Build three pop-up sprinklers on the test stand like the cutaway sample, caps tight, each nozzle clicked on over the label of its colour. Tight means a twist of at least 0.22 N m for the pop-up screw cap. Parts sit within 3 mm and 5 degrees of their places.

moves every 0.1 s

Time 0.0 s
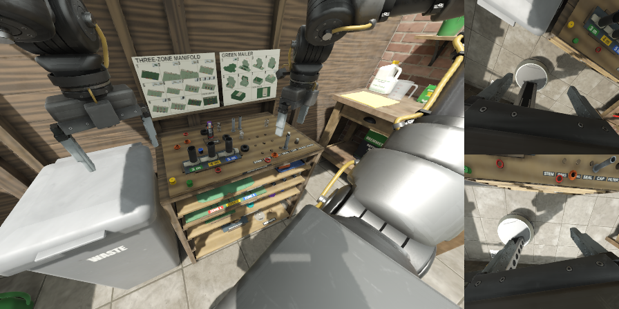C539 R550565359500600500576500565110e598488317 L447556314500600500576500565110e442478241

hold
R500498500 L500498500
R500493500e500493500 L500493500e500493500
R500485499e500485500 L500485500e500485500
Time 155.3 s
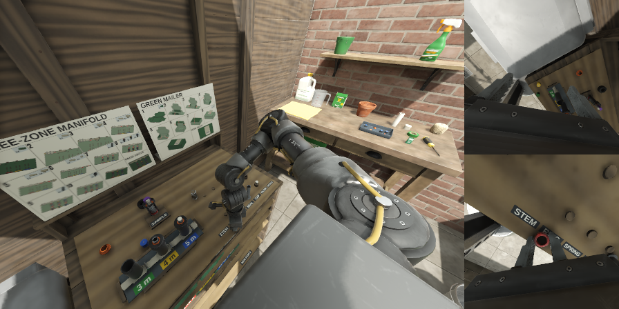C539 R506671331500600500489500599029e543570368 L372593245500600500494500600110e370507185

R503482505
R505473510e513476504
R509469519e523471503
R514467528e535470501 Le500501500
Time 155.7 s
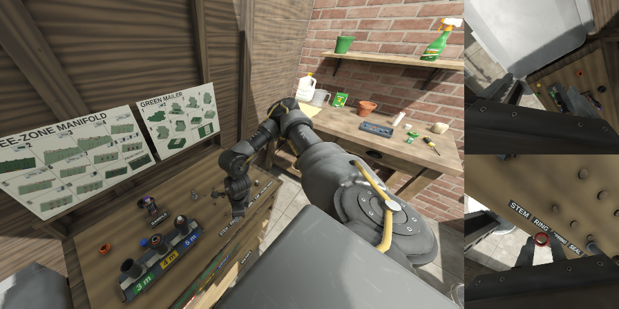C539 R509659338500600500489500599029e549561370 L373592245500600500494500600110e370507185

R516469534e540474498
R518472536e543478496
R518474538e541481494
R518476539e537484493
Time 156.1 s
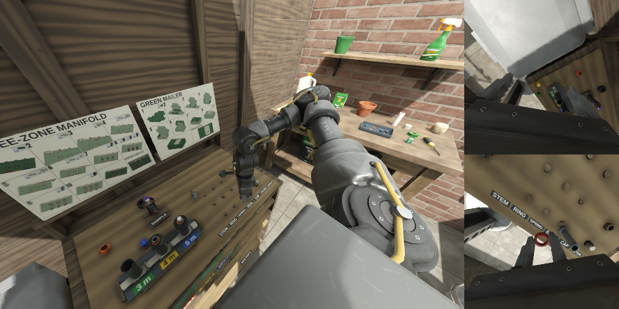C539 R516647353500600500489500599029e567551368 L372592245500600500494500600110e370507185

R519482538e530491492
R518487537e525494493
R514496529e516500495
R509500521e509501497
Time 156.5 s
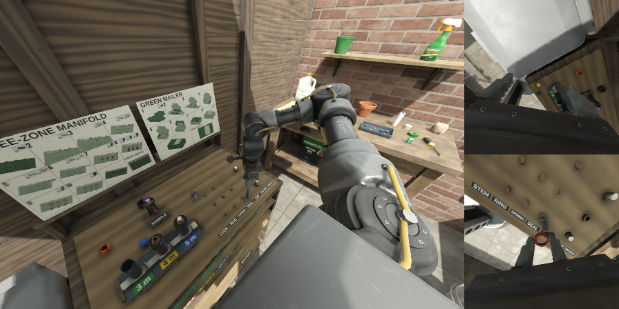C539 R523642367500600500489500599029e577548365 L372592245500600500494500600110e370506185

R505502511e504501499
hold
R500500500
hold
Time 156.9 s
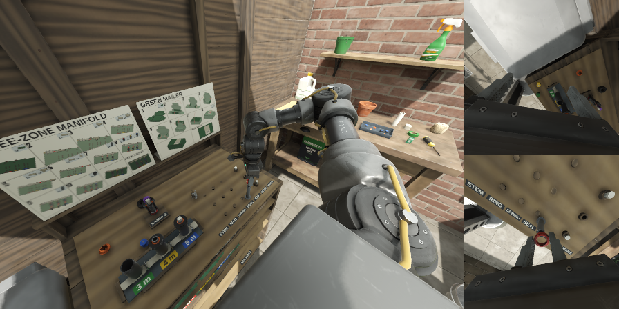C539 R524643369500600500489500599029e579548364 L372592245500600500494500600110e370507185

hold
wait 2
R499510498
R499519497
R499524498500501501500
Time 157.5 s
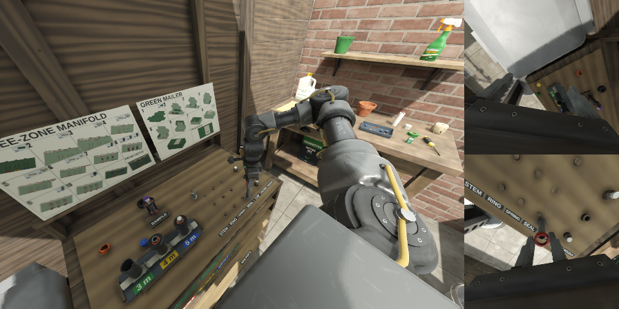C539 R524647368501600500489500599029e577550365 L372592245500600500494500600110e370507185

R500525500
R501534500500500500500
R500542500
R500540500
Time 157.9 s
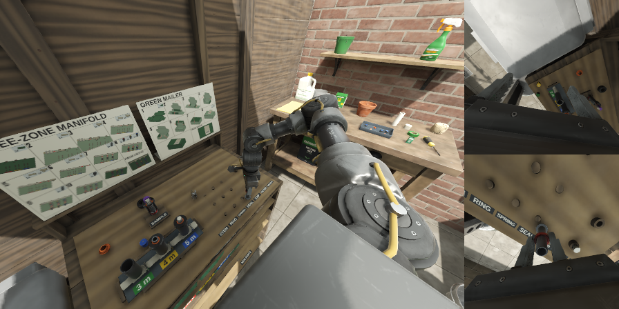C539 R523661368500600500489500599029e574558366 L372592245500600500494500600110e370507185

R500531500
R500516500e501514499
R500506499e502508499
Re501500500
